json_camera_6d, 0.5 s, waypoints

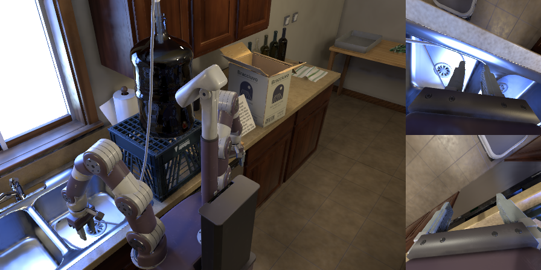R 144 155 1580, 1 82 57, -91 24 -33, 94. L -451 383 1248, 1 82 57, -52 50 -70, 35. Base. Camera 2012, -1 -82 -57
{"right": {"position": [0.144, 0.155, 1.580], "rotation": [0.408, 0.517, -0.752, -0.913, 0.237, -0.333], "gripper": 0.094}, "left": {"position": [-0.451, 0.383, 1.248], "rotation": [0.856, 0.291, -0.427, -0.517, 0.496, -0.698], "gripper": 0.035}, "base": [0.000, 0.000, 0.000]}

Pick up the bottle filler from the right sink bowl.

{"right": {"position": [0.144, 0.155, 1.580], "rotation": [0.408, 0.517, -0.752, -0.913, 0.237, -0.333], "gripper": 0.094}, "left": {"position": [-0.469, 0.360, 1.275], "rotation": [0.869, 0.298, -0.395, -0.495, 0.495, -0.714], "gripper": 0.035}, "base": [0.000, 0.000, 0.000]}
